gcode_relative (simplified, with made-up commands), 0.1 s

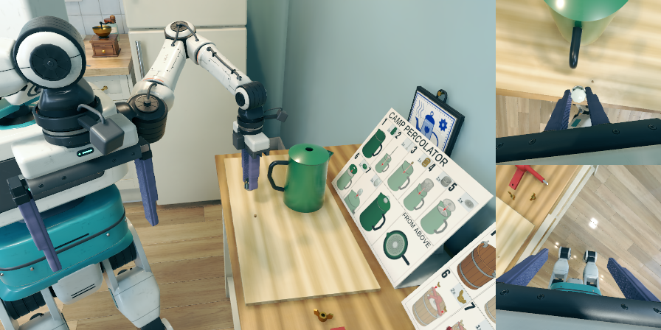R 371 29 352, 0 0 -100, 0 -100 0, 128. L 143 477 110, 0 1 -100, 97 -24 0, 31. Camera 784 -46 725, -65 52 -56, 62 78 1

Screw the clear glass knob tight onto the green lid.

T2 G91 G1 X2.3 Y4.8 Z21.4 A-0.1 B0.1 C5.7 S0.2
